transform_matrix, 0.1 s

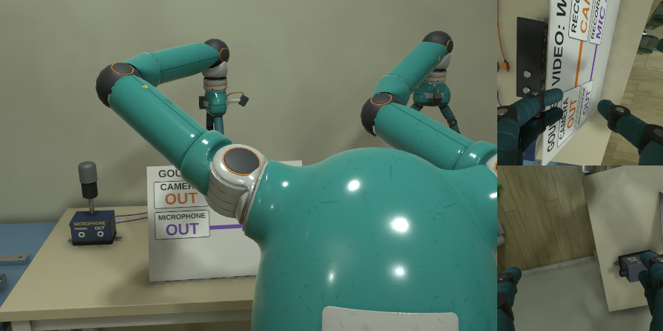R 530 -202 342, 0 0 -100, 0 100 0, 126, tips 0 -75 146, 12 74 147, -12 74 147. L 455 336 329, 1 0 -100, -95 -30 -1, 37, tips 0 28 145, 12 -27 146, -12 -27 146. Base. Camera -786 125 687, 95 10 -31, 10 -99 -1
right matrix: -1.000 0.000 0.001 0.530 0.000 1.000 -0.002 -0.202 -0.001 -0.002 -1.000 0.342; gripper: 0.126; thumb: 0.000 -0.075 0.146; index: 0.012 0.074 0.147; middle: -0.012 0.074 0.147
left matrix: 0.299 -0.954 0.009 0.455 -0.954 -0.299 0.000 0.336 0.003 -0.009 -1.000 0.329; gripper: 0.037; thumb: 0.000 0.028 0.145; index: 0.012 -0.027 0.146; middle: -0.012 -0.027 0.146
base: 0.000 0.000 0.000

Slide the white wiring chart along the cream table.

right matrix: -1.000 0.000 0.002 0.529 0.000 1.000 -0.002 -0.202 -0.002 -0.002 -1.000 0.343
left matrix: 0.299 -0.954 0.010 0.454 -0.954 -0.299 0.000 0.336 0.003 -0.010 -1.000 0.329; gripper: 0.038; thumb: 0.000 0.028 0.146
base: -0.001 0.010 -0.015
